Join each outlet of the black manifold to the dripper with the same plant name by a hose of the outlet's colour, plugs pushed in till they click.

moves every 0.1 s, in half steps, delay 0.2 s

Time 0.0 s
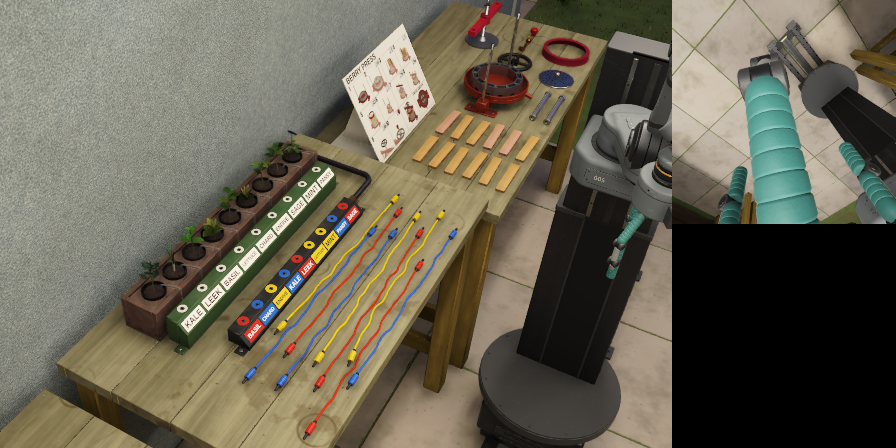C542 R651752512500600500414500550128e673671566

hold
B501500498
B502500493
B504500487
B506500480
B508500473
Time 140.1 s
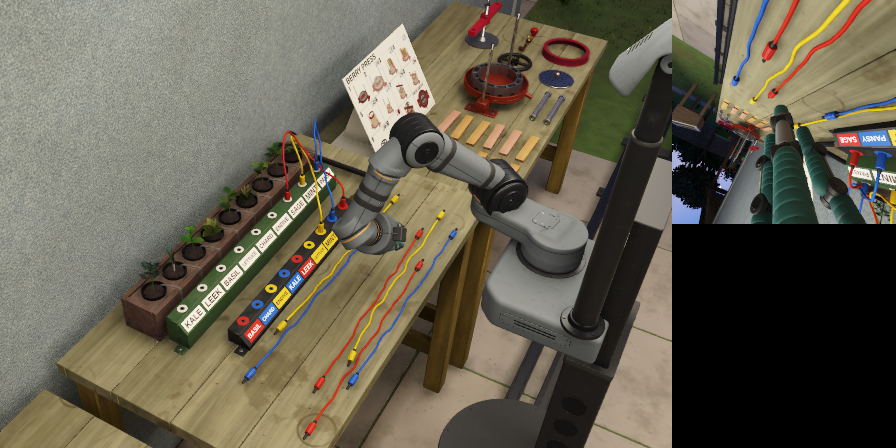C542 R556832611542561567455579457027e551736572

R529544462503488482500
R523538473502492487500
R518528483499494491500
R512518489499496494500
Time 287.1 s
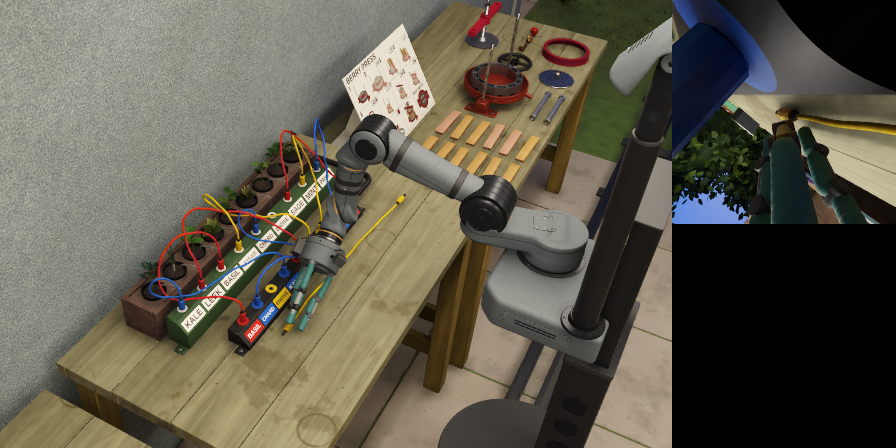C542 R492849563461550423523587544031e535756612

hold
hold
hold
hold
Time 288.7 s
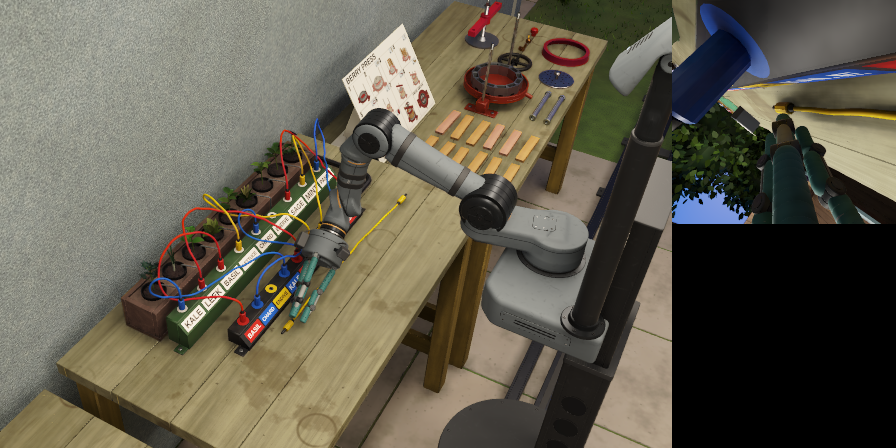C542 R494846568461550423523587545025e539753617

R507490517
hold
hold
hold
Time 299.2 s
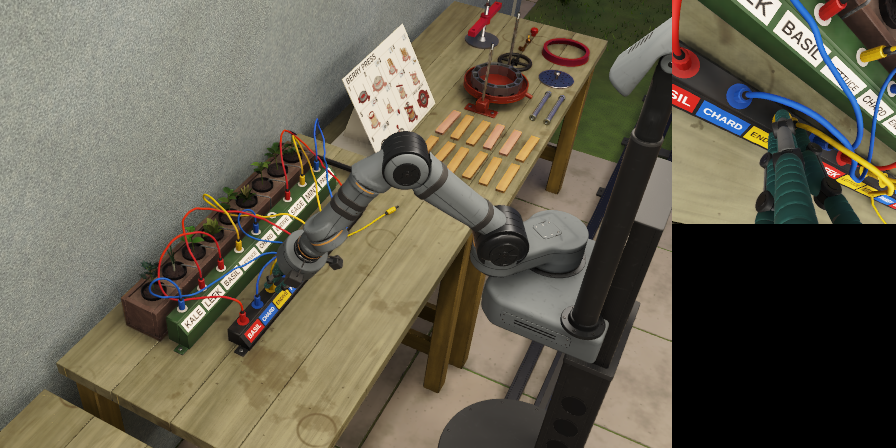C542 R481839583462586534436449557016e546730557

R500498500
hold
R501498497
R503494498
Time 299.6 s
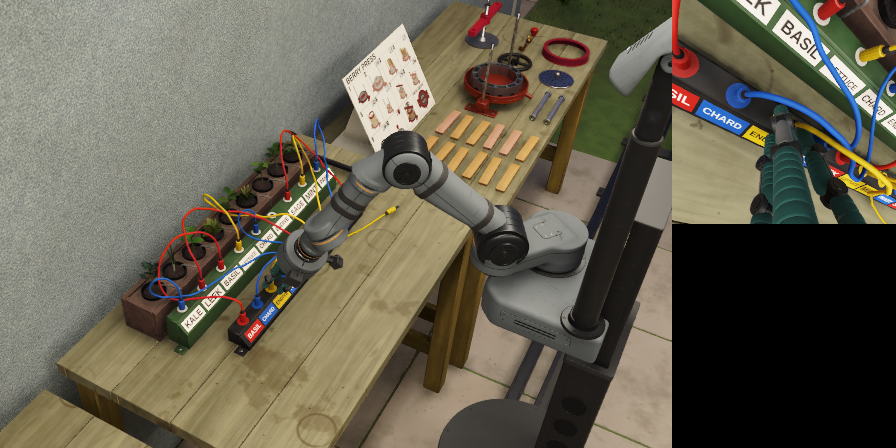C542 R481839583462586534436449557028e546729557

R505488497
R509476492
R516464488
R527448491500498496500
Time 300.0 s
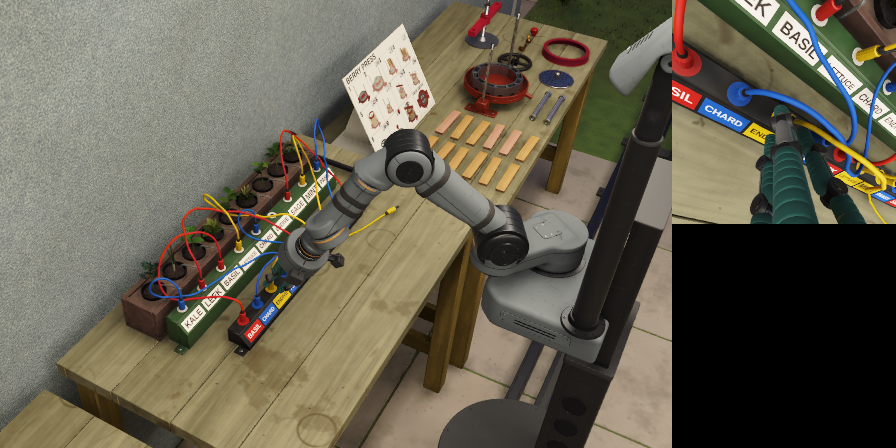C542 R482836582462586534436449557027e548727556

R537436500501494490500
R548434511502490483500
R556438521500486477500
R558454536501480469500
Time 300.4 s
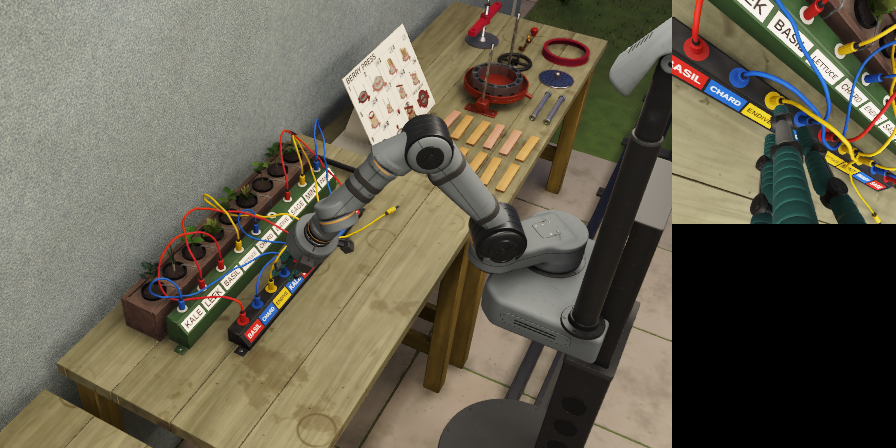C542 R490822581466588533430453554028e558717558

R557472550501476462500
R552492558500472456500
R548508563499470454500
R543516566501470453500
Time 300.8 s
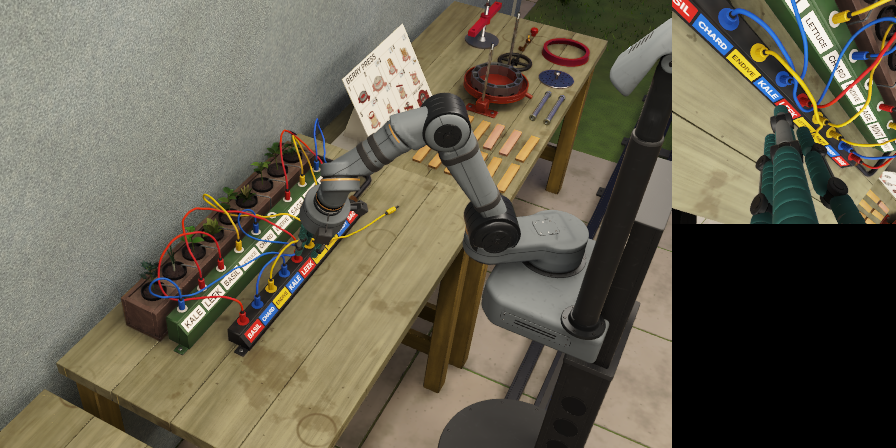C542 R502815591485594529412474539028e563713568

R541520567502470455500
R539522568502470455500
R539524568502468455500
R539524568503468454500
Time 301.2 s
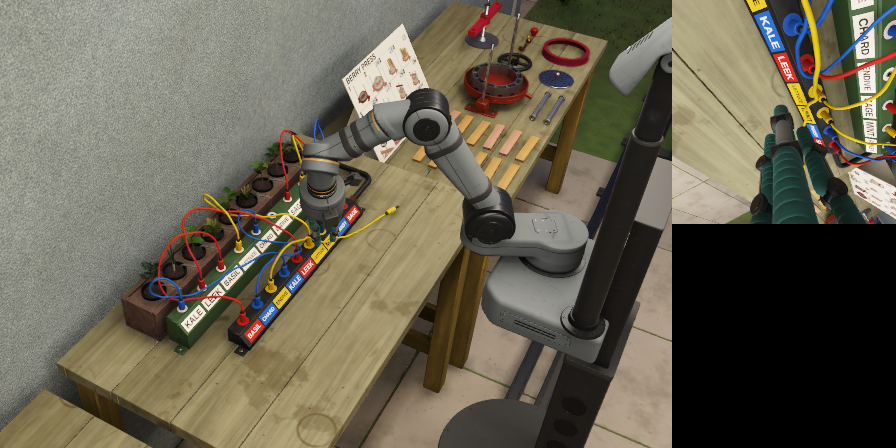C542 R512819605511595529402507518028e554719578

R541522567503468454500
R539522563502468455500
R538524566502470455500
R538524566503470457500
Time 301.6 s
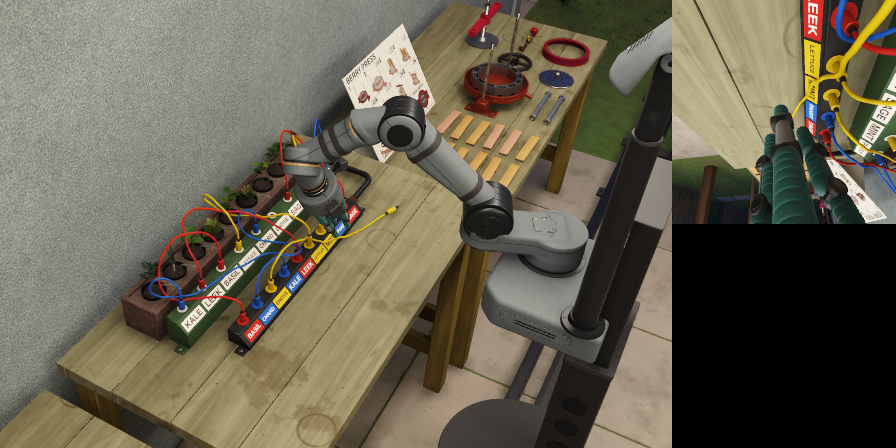C542 R521824620536586535409540494028e544729585

R540526565503470457500
R539528563503472461500
R541530562503474466500
R542532561503478468500
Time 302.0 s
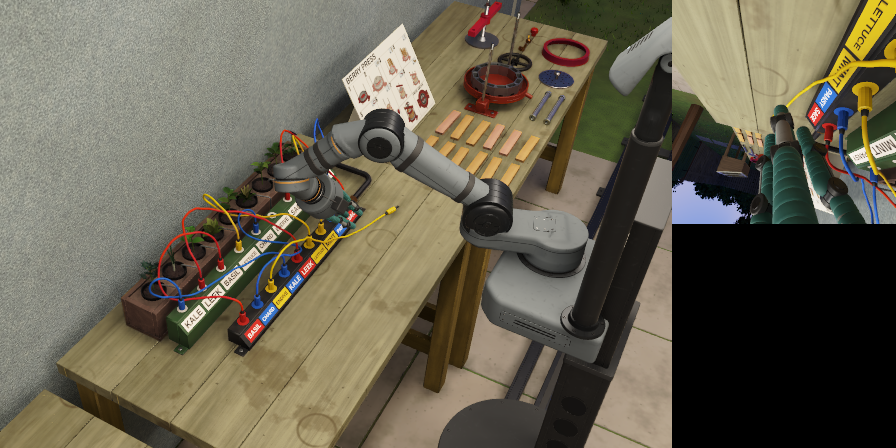C542 R529830634553571546430567477028e536741591

R542536561502480471500
R540538558500482477500
R540536553501484478500
R536530546501486481500
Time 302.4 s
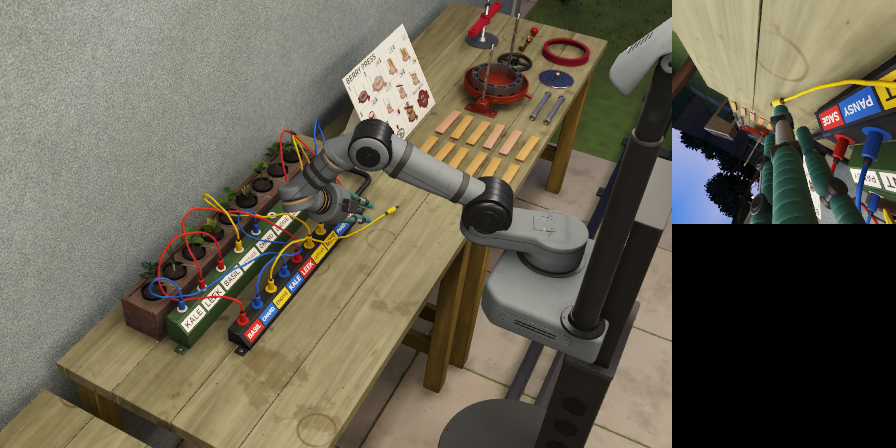C542 R539838648559559555451581468027e532750597

R526526538501488486500
R518518527501492490500
R513510515
R506504506499498498500
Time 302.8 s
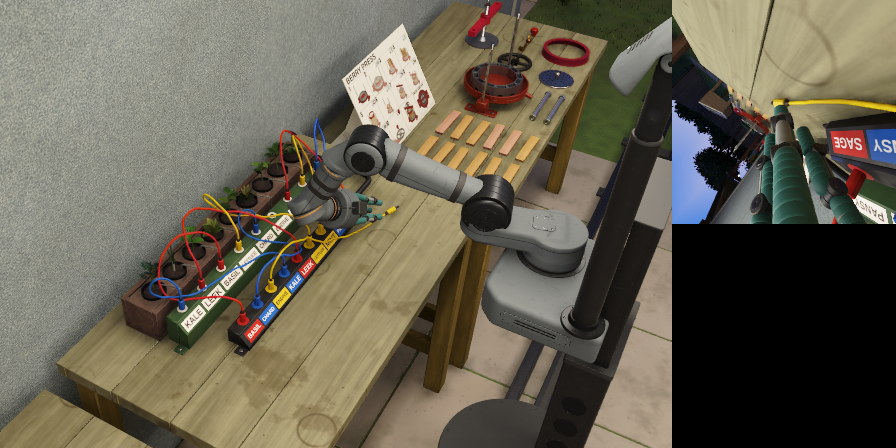C542 R545843656561551561464586465028e531757602

hold
hold
hold
hold
R506502506502500499500
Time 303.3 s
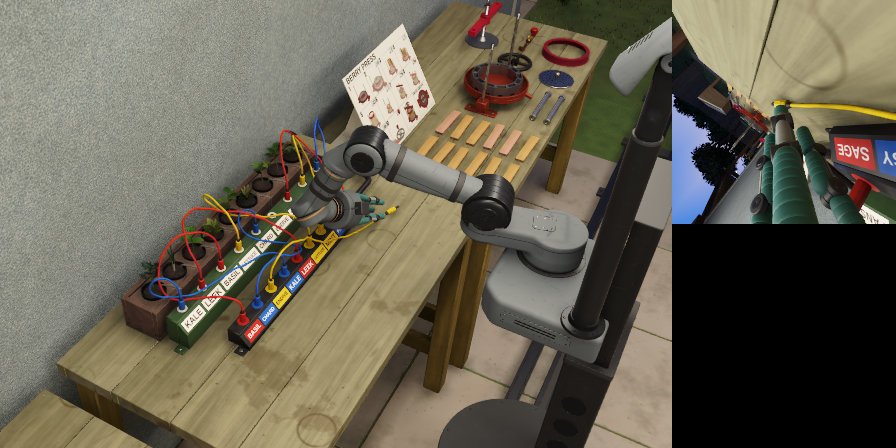C542 R546844657561551561465586464028e531757602

R511506512505500497500
R521510520506502494500
R527514526507502492500
R529516530508502493500
R526518524506500494500
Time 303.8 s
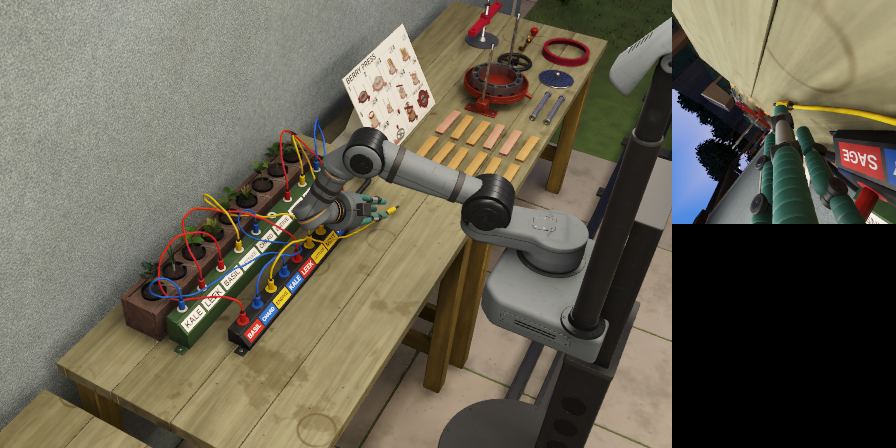C542 R549845660563546562467589467028e531761605

R516518516
R509518508502500499500
R506514506
R505508504500500500479
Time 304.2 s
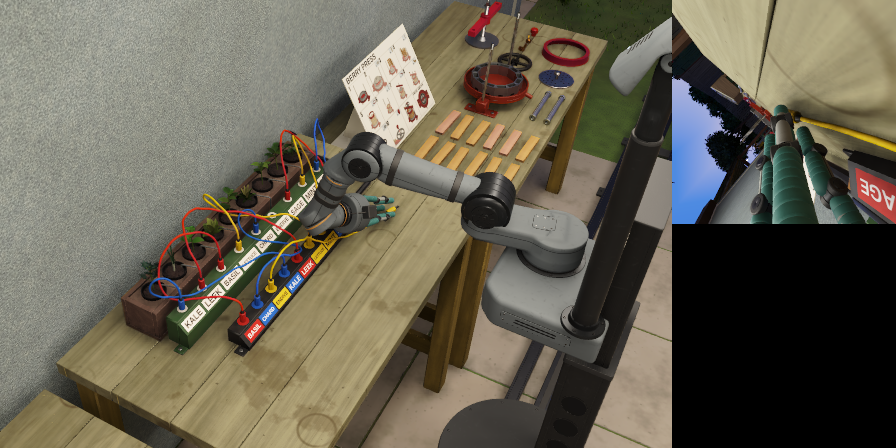C542 R554849665565542564471591470027e531767608

R504508502
R504510502
hold
R501506506
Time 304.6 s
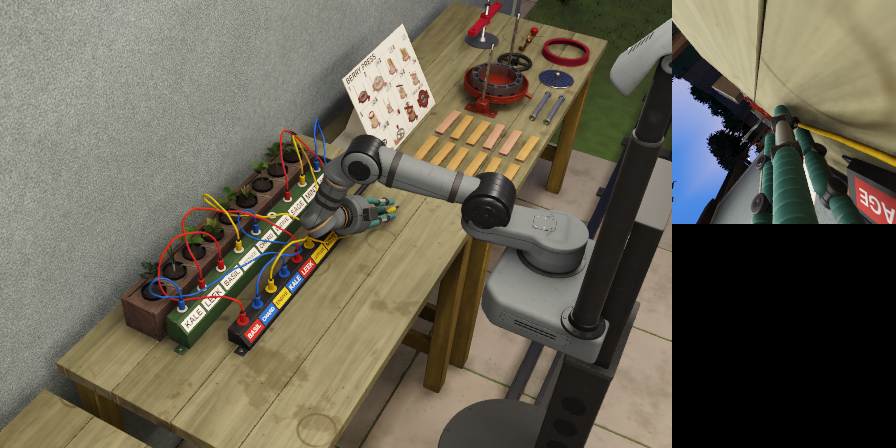C542 R555850665565541564471591471021e531768608

hold
hold
hold
hold
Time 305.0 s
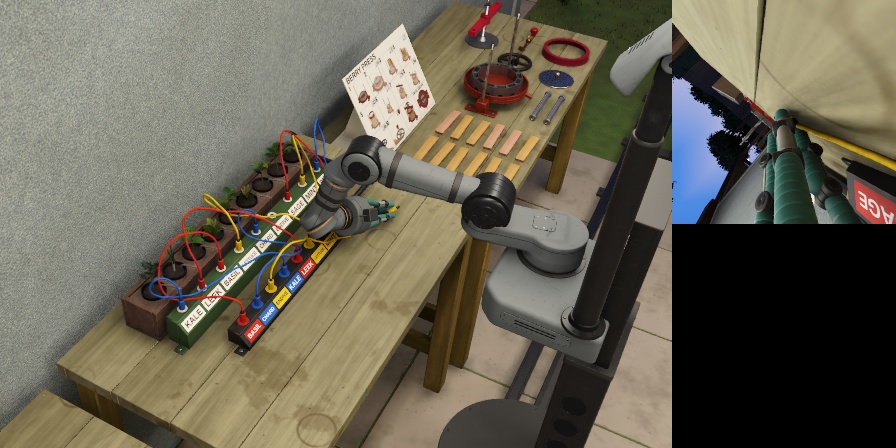C542 R555851665565541564471591471018e531768608

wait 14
R501504506
R501498506
R501488506499500503500
R498470501500504507500
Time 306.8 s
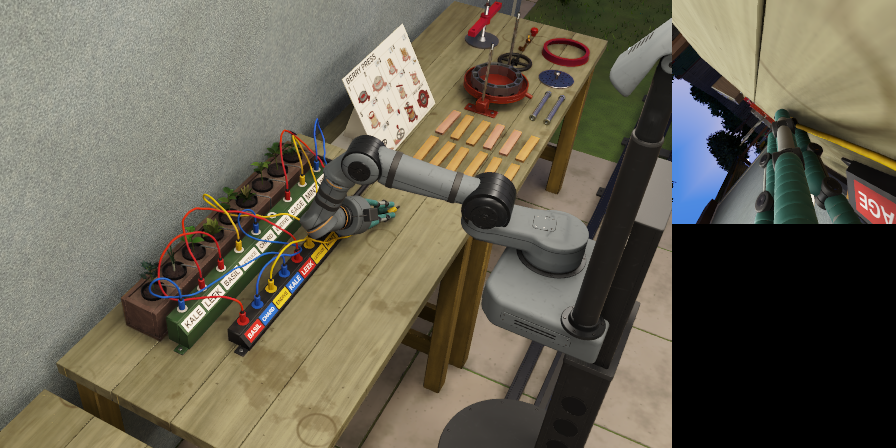C542 R555851665565542564471591471017e531767609

R491454496499506510500
R484436496499508514500
R479420496499512522500
R471408494498516529500
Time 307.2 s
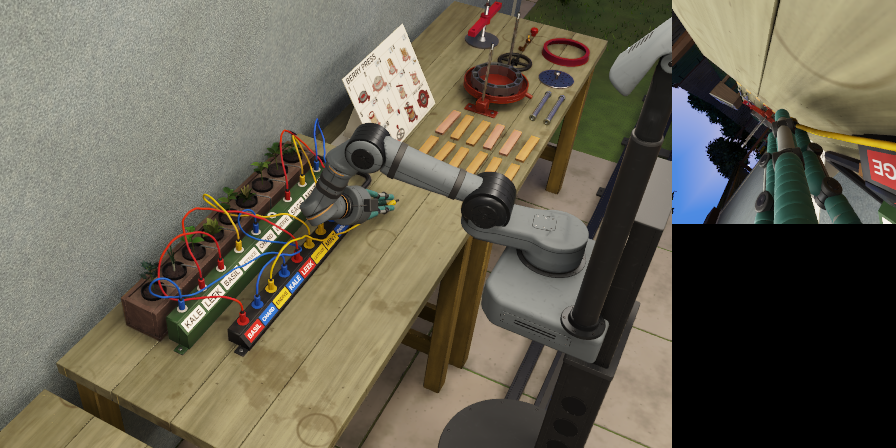C542 R553841665564547561462588471017e534756609

R464402491497520534500
R459400489497520539500
R455402489498522540500
R451414487498522540500
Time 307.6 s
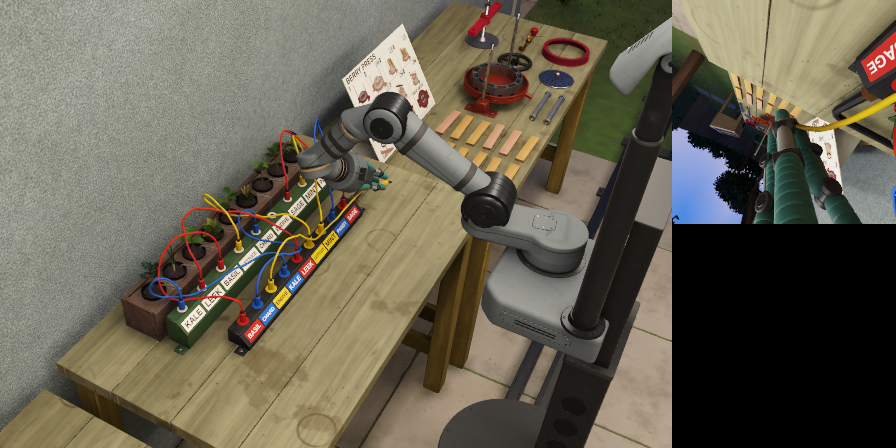C542 R545820663556565552437574476017e545734607

R444430484496522541500e533462485
R437448479497524543500
R429462474497524546500
R424476472498522548500
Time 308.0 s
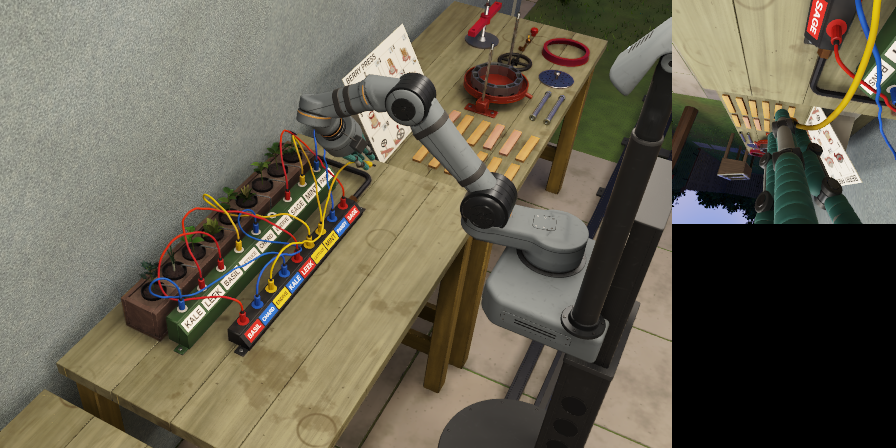C542 R533803660540582541413548488017e553725605

R420486470496524549500
R418492466496524549500
R418496466497524550500
R420496465497524550500
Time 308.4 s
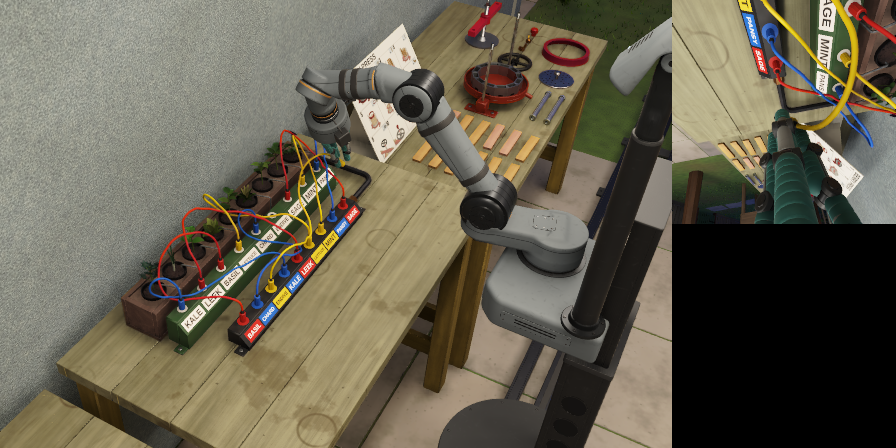C542 R515799653515593534401514505017e556721602

R422496464495524551500
R422500464495524551500
R424504465496522549500
R432514466496520541500
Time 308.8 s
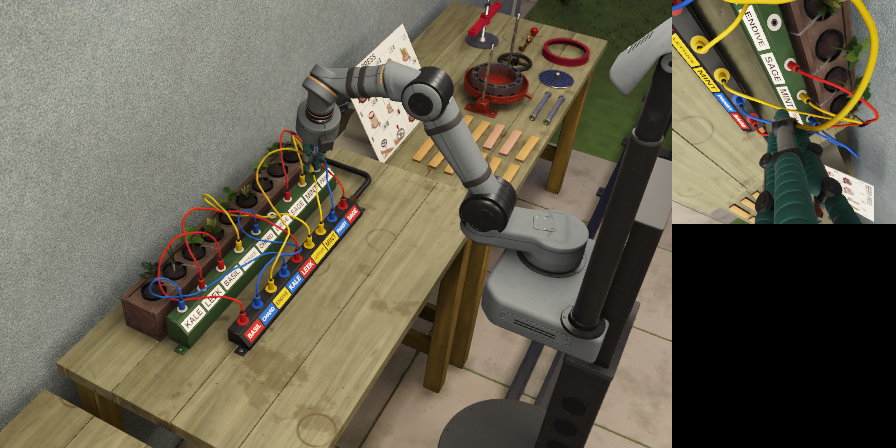C542 R498798646485594532406477524017e561717598

R440526472498516536500
R452540481498512529500
R463554489498510520500
R476566495499506510500
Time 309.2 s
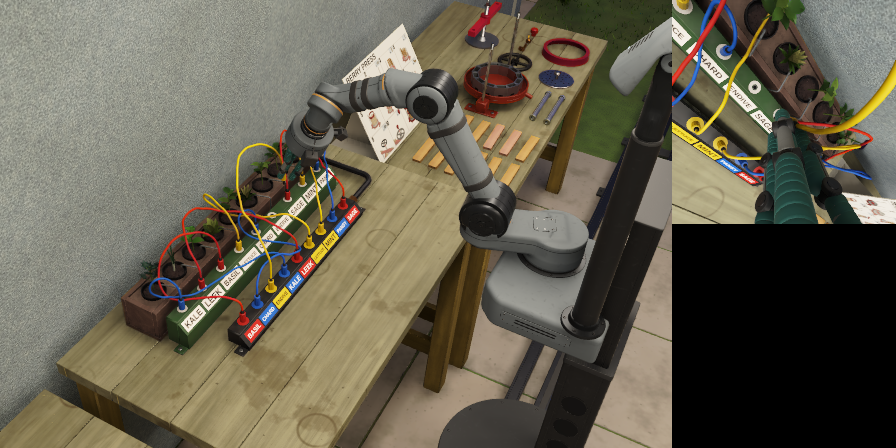C542 R485803640465587533419454536017e561717593

R486572499
R492566502
R495554503
R497538502
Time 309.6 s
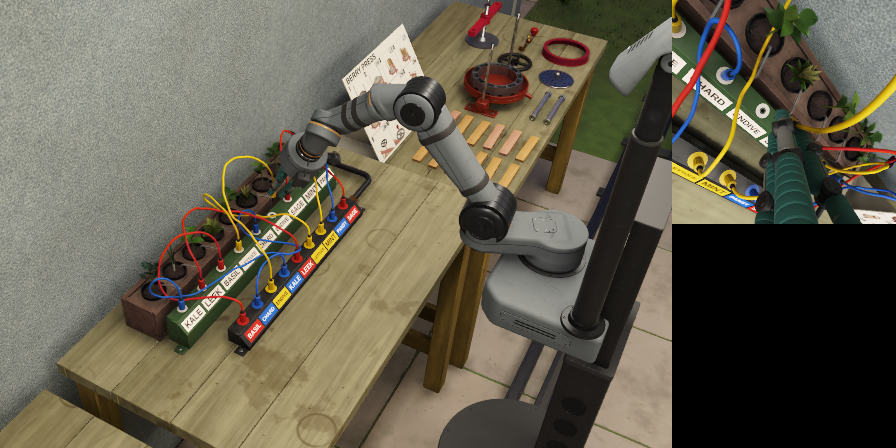C542 R480817640462586534422450538017e554722594

R498524501
R499512498
hold
hold
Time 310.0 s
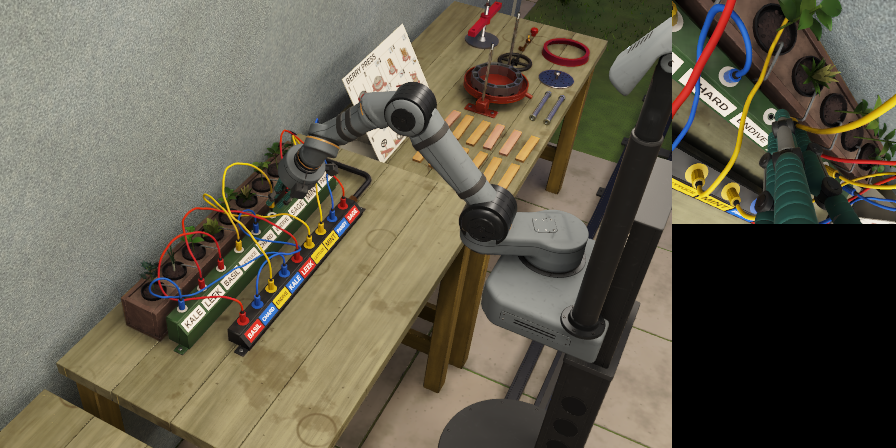C542 R480823640462586534422450538017e551725594

R501500502
hold
hold
hold
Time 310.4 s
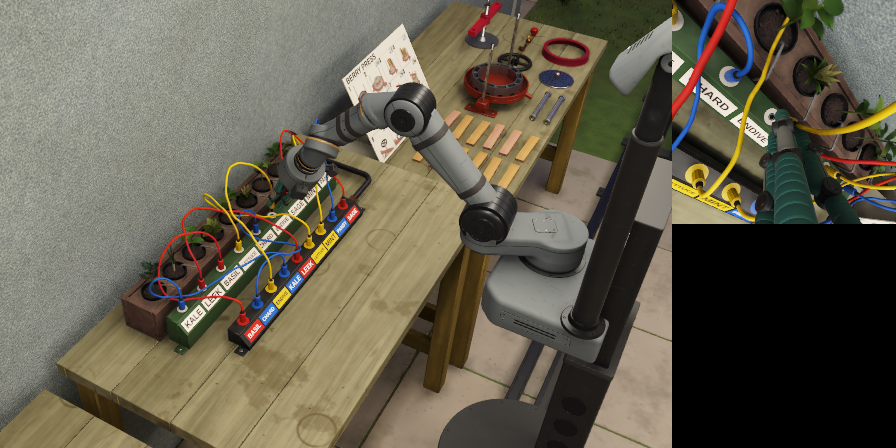C542 R480823640462586534422450538017e551725594

hold
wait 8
R498508501499500503500
R498514504498500504500
R499514503
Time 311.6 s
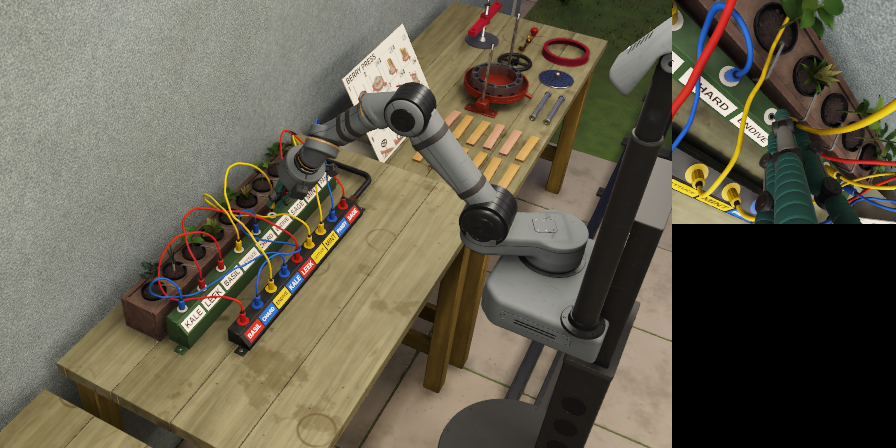C542 R480824640461586534422450538017e551725595

R500512500
R500510500
R500508500
R500510500
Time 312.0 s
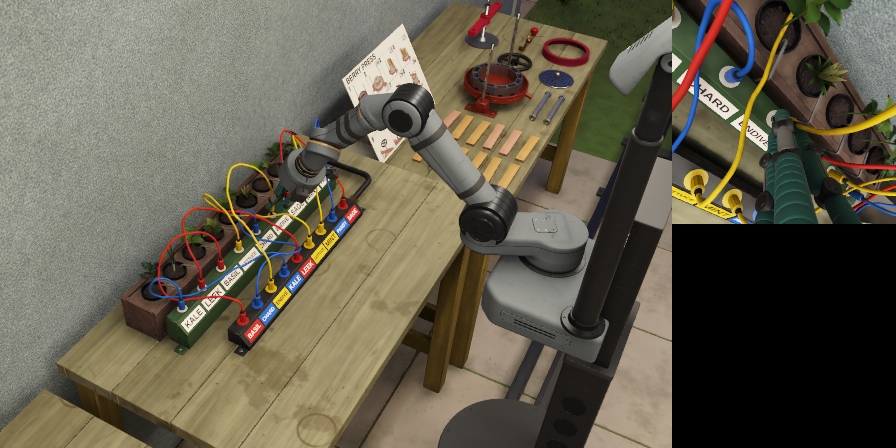C542 R480826641460586533423449539017e550726595

R500512500
R500514500
hold
hold
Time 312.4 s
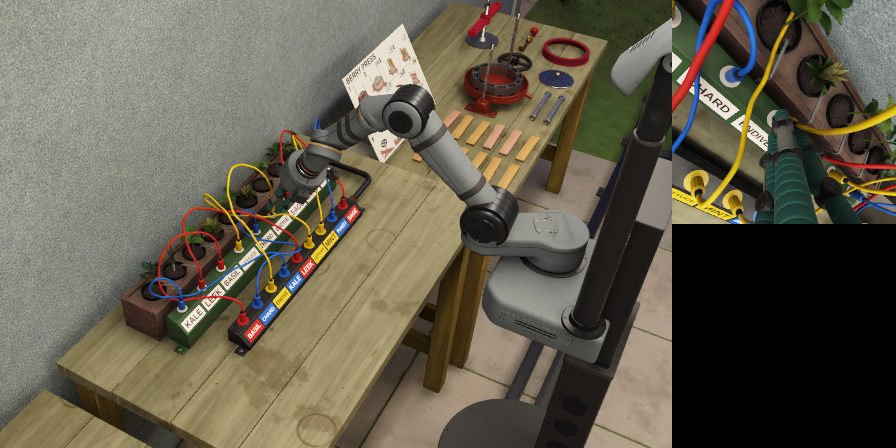C542 R480826640460585534423449538017e550727595

R497504502
R500494500
R500492500
hold
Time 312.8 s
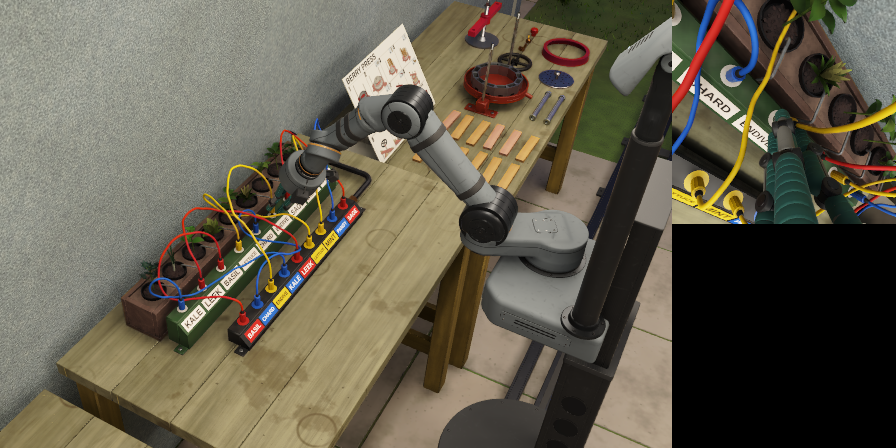C542 R480827641461586533423450539017e550727596

hold
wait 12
R498496501
R498492501
R500496500
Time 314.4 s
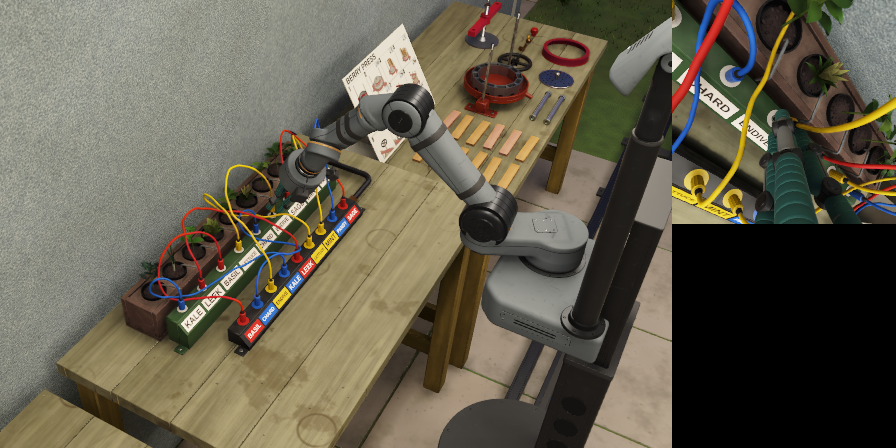C542 R480826641460586533423450539017e550726595

R500506500
R500510500
R498508501
R500508500
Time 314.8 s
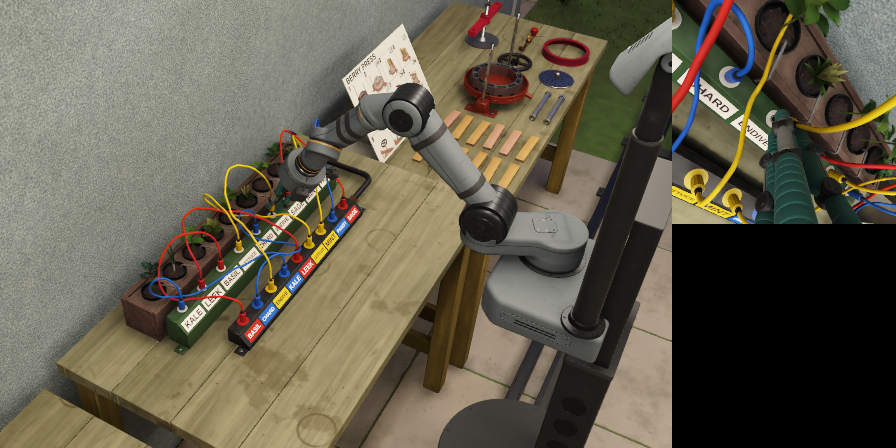C542 R480826641460586533423450539017e550726596

R500510500
hold
R498508501499500498500
hold
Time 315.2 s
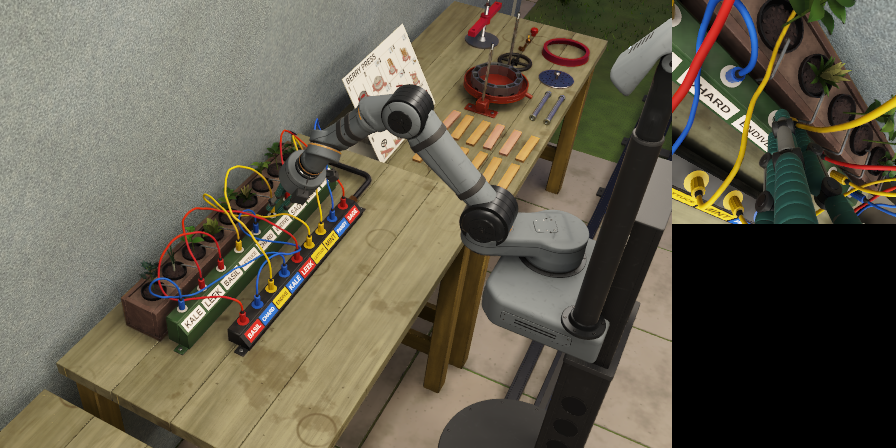C542 R480827640460585533423449538017e550727595

hold
hold
R502524499498500497500
R503538501496500493500
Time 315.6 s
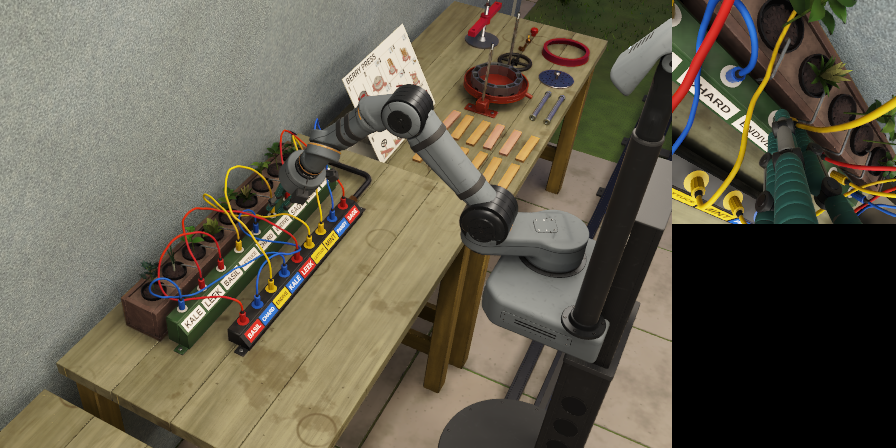C542 R480827641460586533423449538017e550727596

R504546500495502491500
R508552498495502491500
R508554498
hold
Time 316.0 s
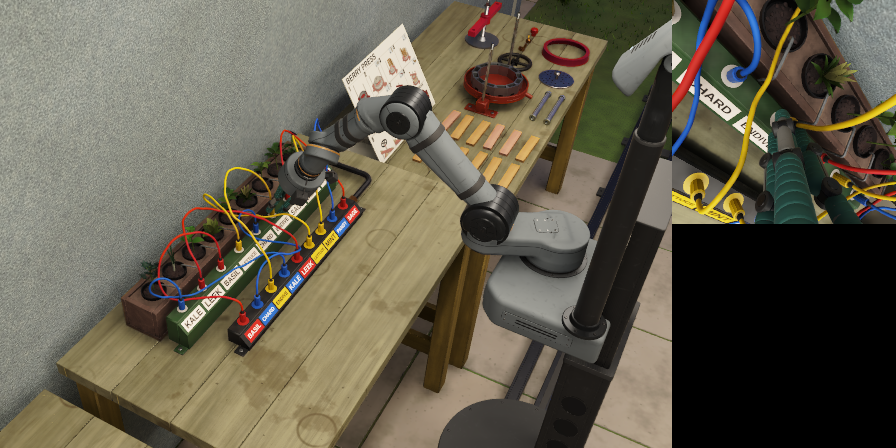C542 R480829641461586533423450538017e548729596

R507544500494502490500
hold
hold
hold
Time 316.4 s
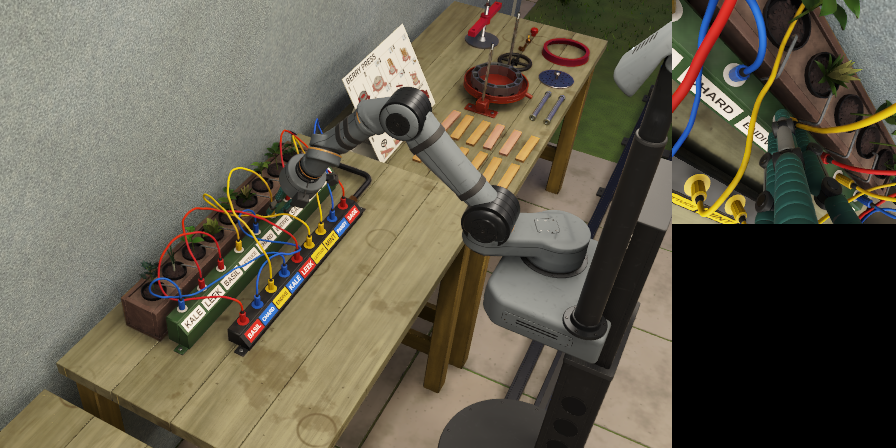C542 R480830640460586532423450538017e548729597

hold
R502524499497502495500
R498506501499500498500
R498500501502500499500
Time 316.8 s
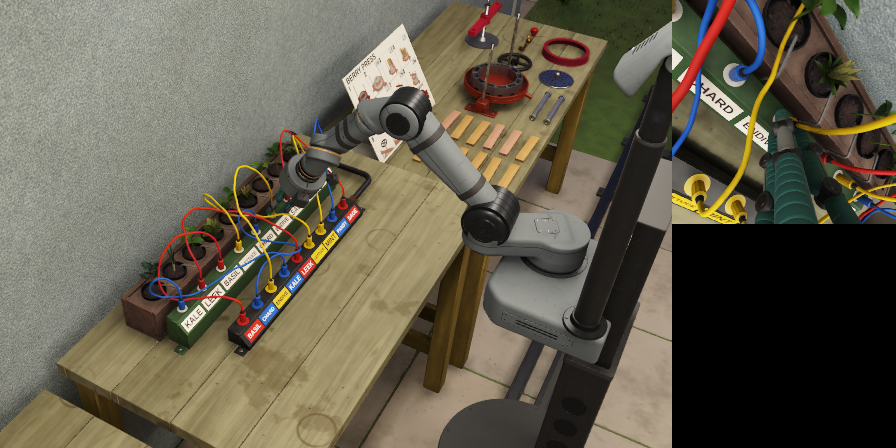C542 R480830640460586532423449538017e548729596

R498498501502500499511
R498496501
R498496501500500500500
hold
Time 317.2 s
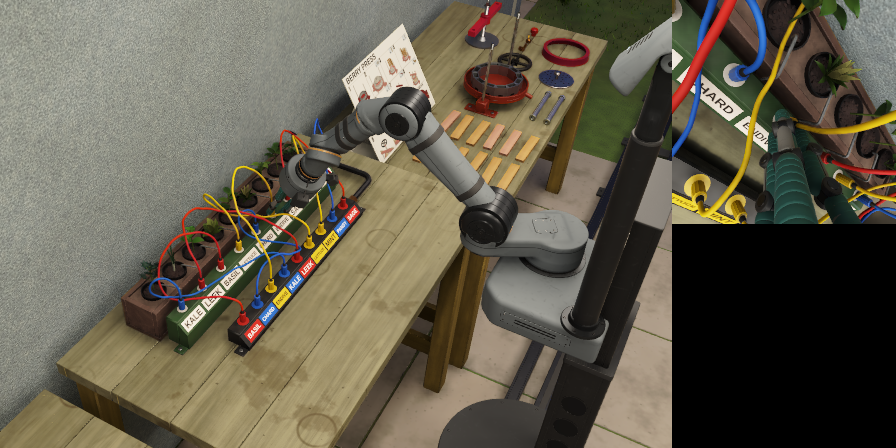C542 R480830640461586533423450538018e549728596

hold
R502496496
R504490495
R509476492
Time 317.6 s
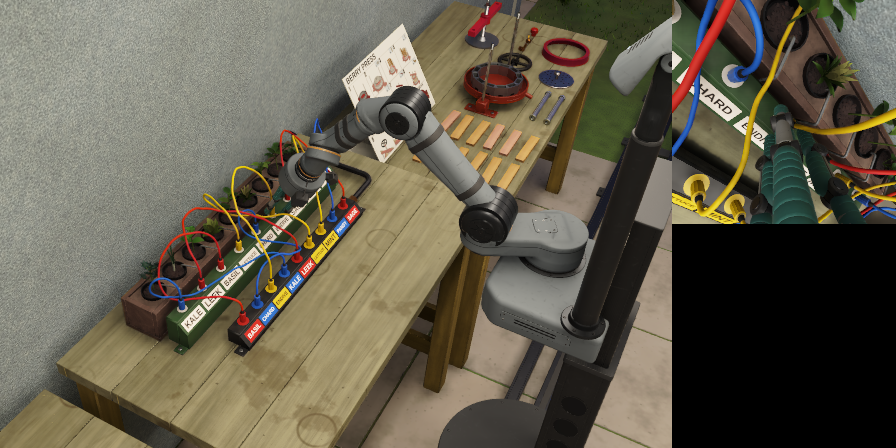C542 R480829640460586533423450538028e549728596

R516462488
R524452482
R533448474
R542448469
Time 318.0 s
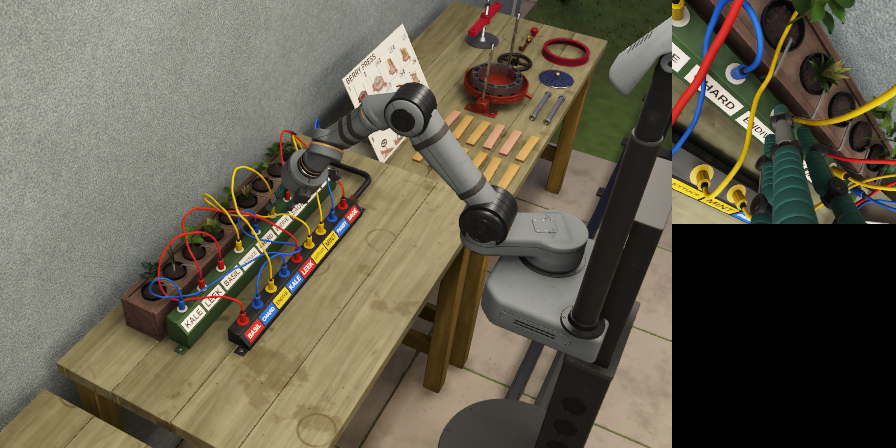C542 R482823638460586533423449538028e554722593

R551452464e555462459
R558460457
R563468452
R565472453
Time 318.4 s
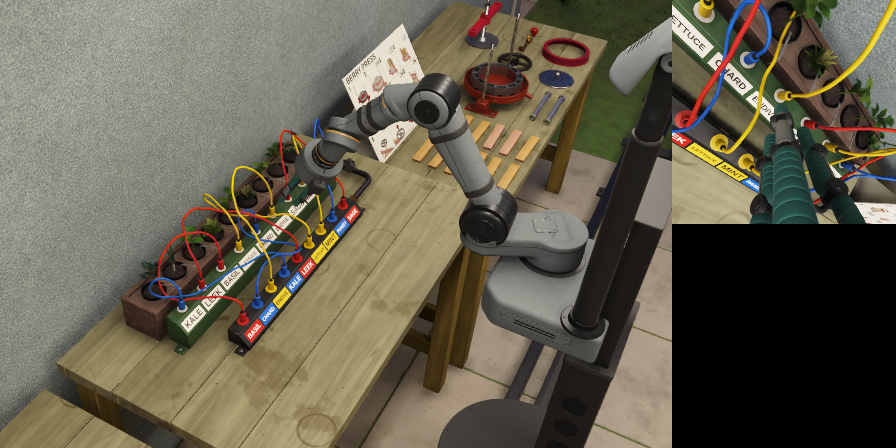C542 R492812631460585533423449538028e567713584

R566474455
R564476454
R560478456
R551482464
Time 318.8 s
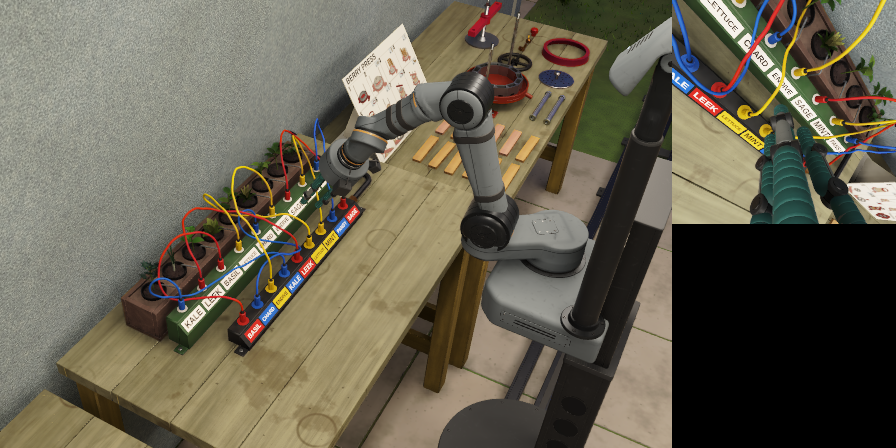C542 R506805620460585533423449538028e581707575

R541486472
R529490479
R517494486
R508498493
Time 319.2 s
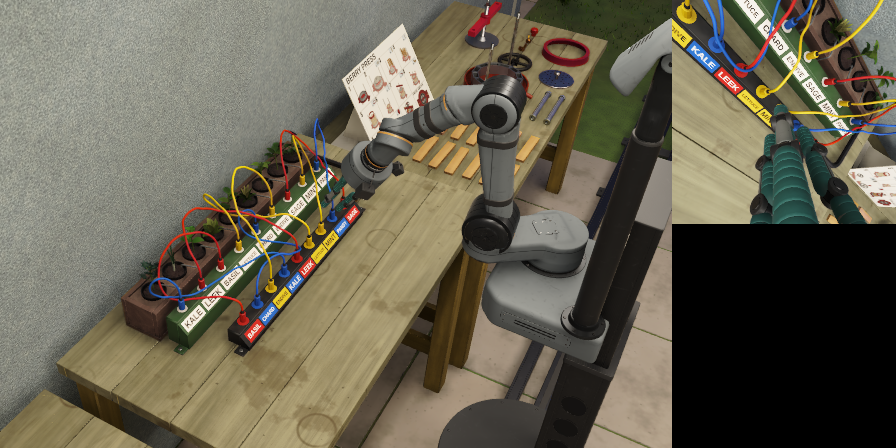C542 R517801613460585533423449538028e592705569

hold
hold
hold
hold
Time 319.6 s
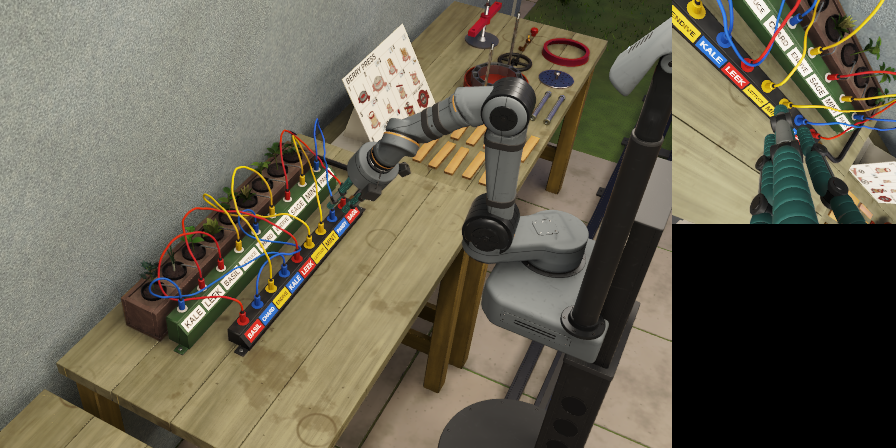C542 R518800611460586533423449538028e594705568

hold
hold
hold
hold
